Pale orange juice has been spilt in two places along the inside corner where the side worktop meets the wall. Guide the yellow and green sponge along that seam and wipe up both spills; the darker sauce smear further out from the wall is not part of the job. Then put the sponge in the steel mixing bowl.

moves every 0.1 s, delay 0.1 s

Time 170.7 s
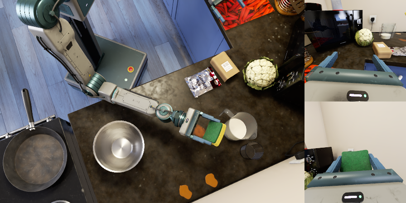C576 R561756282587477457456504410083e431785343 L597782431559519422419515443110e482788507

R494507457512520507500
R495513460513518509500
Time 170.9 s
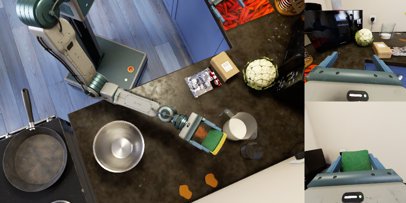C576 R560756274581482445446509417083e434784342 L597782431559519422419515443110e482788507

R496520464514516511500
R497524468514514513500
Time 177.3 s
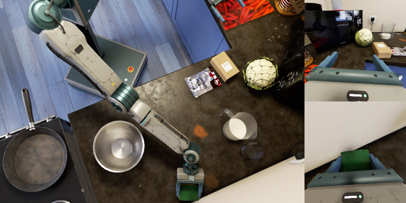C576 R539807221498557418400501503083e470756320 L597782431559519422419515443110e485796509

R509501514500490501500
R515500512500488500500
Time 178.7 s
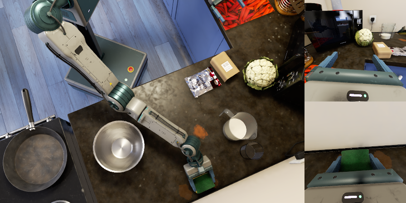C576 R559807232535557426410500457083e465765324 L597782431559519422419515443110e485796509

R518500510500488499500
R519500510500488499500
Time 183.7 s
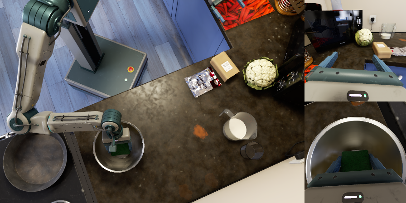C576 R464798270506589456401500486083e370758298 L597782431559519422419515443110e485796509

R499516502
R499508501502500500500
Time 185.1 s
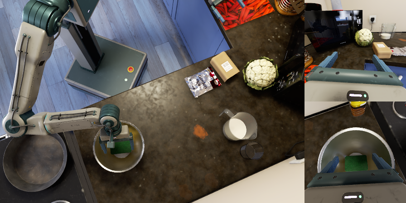C576 R463785270508584446401500486106e370752294 L597782431559519422419515443110e485796509

R485444516483500498500
R484456518486500498500
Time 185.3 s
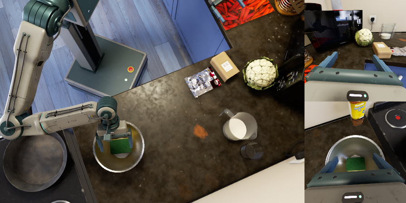C576 R463777271508580440401500486110e369745291 L597782431559519422419515443110e485796509

R486468515489500498500
R491482510
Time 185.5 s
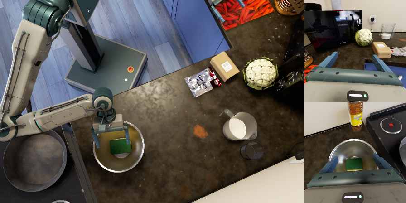C576 R459767274510572432401500486110e368737288 L597782431559519422419515443110e485796509

R495492505497500500500
hold
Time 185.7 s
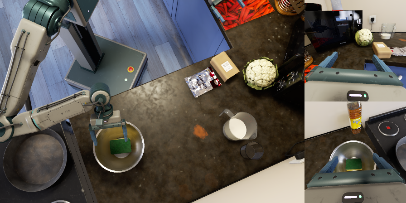C576 R458765276510570429401500486110e367732286 L597782431559519422419515443110e485796509

R499498500
hold
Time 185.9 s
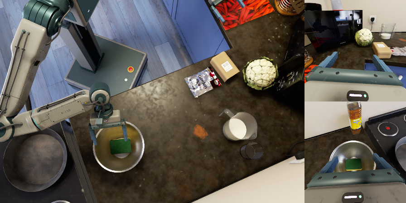C576 R458765276510570429401500486110e367732286 L597782431559519422419515443110e485796509

hold
hold
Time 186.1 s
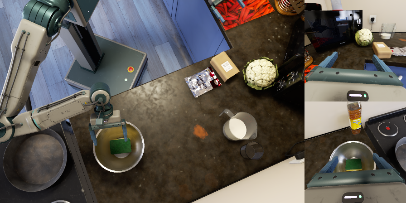C576 R458764276510570429401500486110e367733286 L597782431559519422419515443110e485796509

hold
hold
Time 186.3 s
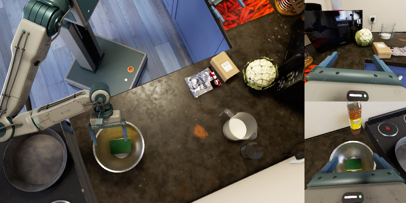C576 R458764276510570429401500486110e367733286 L597782431559519422419515443110e485796509

hold
hold
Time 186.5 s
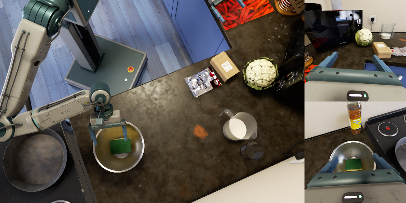C576 R458764276510570429401500486110e367733286 L597782431559519422419515443110e485796509

hold
hold
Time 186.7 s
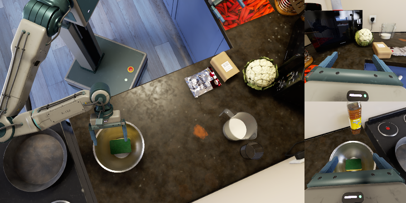C576 R458764276510570429401500486110e367733286 L597782431559519422419515443110e485796509

hold
hold
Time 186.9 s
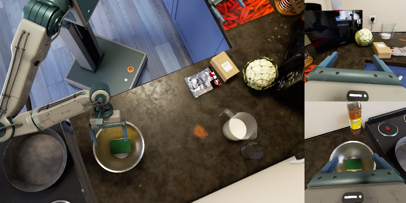C576 R458764276510570429401500486110e367733286 L597782431559519422419515443110e485796509

hold
hold
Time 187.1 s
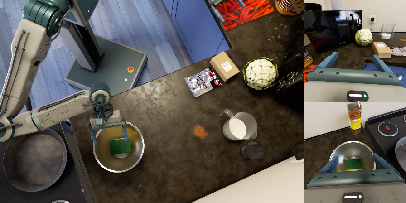C576 R458764276510570429401500486110e367733286 L597782431559519422419515443110e485796509

hold
hold
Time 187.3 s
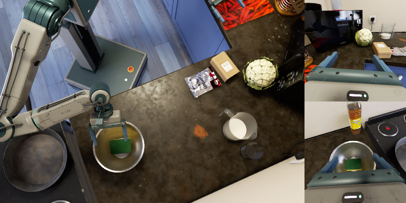C576 R458764276510570429401500486110e367733286 L597782431559519422419515443110e485796509

done
